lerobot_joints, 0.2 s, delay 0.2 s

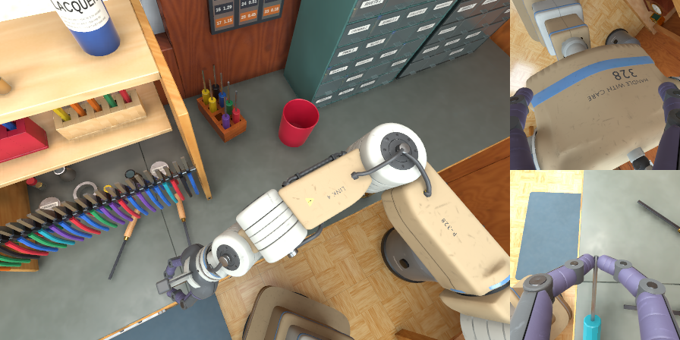R joints 101 40 -98 99 -50 -3 -164, 526 -154 92, 45 45 -77, 70 -71 0, 1, tips 0 -8 147, 0 9 147. L joints 156 17 -131 93 14 86 -38, 252 70 342, -39 -33 -86, -4 -93 37, 126, tips 0 75 146, 0 -74 147. Torso joints 587. Camera 413 -217 664, 7 -39 -92, -94 -34 8
{"right_j1.pos": 101.3, "right_j2.pos": 40.2, "right_j3.pos": -97.8, "right_j4.pos": 99.4, "right_j5.pos": -49.5, "right_j6.pos": -2.7, "right_j7.pos": -164.1, "right_grip.pos": 1, "right_thumb_x.pos": 0.0, "right_thumb_y.pos": -8.1, "right_thumb_z.pos": 146.5, "right_index_x.pos": 0.0, "right_index_y.pos": 9.4, "right_index_z.pos": 146.5, "left_j1.pos": 155.8, "left_j2.pos": 17.3, "left_j3.pos": -131.1, "left_j4.pos": 92.5, "left_j5.pos": 14.0, "left_j6.pos": 85.7, "left_j7.pos": -38.1, "left_grip.pos": 100, "left_thumb_x.pos": 0.0, "left_thumb_y.pos": 74.6, "left_thumb_z.pos": 146.0, "left_index_x.pos": 0.0, "left_index_y.pos": -74.1, "left_index_z.pos": 146.5, "t1.pos": 586.8}

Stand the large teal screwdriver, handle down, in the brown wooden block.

{"right_j1.pos": 110.1, "right_j2.pos": 50.3, "right_j3.pos": -97.2, "right_j4.pos": 110.3, "right_j5.pos": -53.8, "right_j6.pos": 2.0, "right_j7.pos": -160.5, "right_grip.pos": 0, "right_thumb_x.pos": 0.0, "right_thumb_y.pos": -3.3, "right_thumb_z.pos": 144.2, "right_index_x.pos": 0.0, "right_index_y.pos": 4.5, "right_index_z.pos": 144.6, "left_j1.pos": 155.7, "left_j2.pos": 17.3, "left_j3.pos": -130.7, "left_j4.pos": 91.9, "left_j5.pos": 13.9, "left_j6.pos": 86.2, "left_j7.pos": -37.8, "left_grip.pos": 100, "left_thumb_x.pos": 0.0, "left_thumb_y.pos": 74.6, "left_thumb_z.pos": 146.0, "left_index_x.pos": 0.0, "left_index_y.pos": -74.1, "left_index_z.pos": 146.5, "t1.pos": 583.9}
